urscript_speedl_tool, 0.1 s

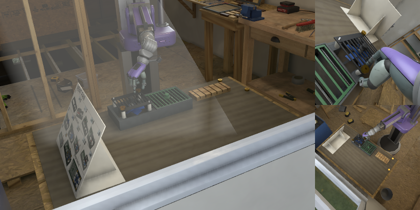R -153 750 1562, -1 100 0, -72 -1 -69, 25, tips 15 15 122, 16 74 123, 6 37 86, -8 32 78, -18 32 70. Base. Camera 870, -3 48 88, 100 7 0

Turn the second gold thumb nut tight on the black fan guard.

speedl(in_tool([0.015, -0.015, -0.006, 0.05, 0.02, -0.49]), a=5)
rq_move(199)
set_thumb([-0.004, -0.013, -0.003])
set_index([0.000, 0.000, 0.000])
set_middle([0.000, 0.000, 0.000])
set_ring([0.000, 0.000, 0.000])
set_little([0.000, 0.000, 0.000])
set_base([0.000, 0.000, 0.00])
